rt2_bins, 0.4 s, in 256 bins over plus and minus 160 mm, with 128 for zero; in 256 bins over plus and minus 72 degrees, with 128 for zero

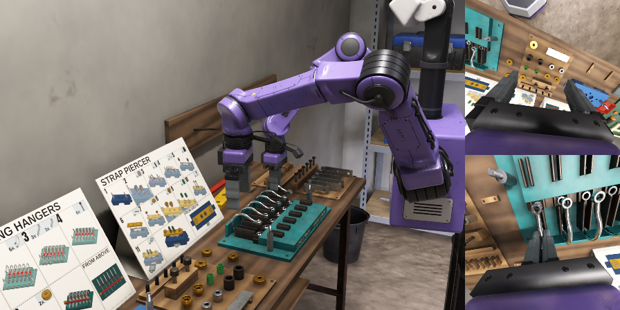R 492 -238 78, 0 0 -100, 20 98 0, 8. L 479 284 261, 0 0 -100, 0 100 0, 94. Base. Camera 177 1411 759, 26 -91 -32, -96 -26 -2

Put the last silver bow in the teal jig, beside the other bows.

0 128 128 128 128 128 128 160 128 128 128 128 128 128 0 128 128 128
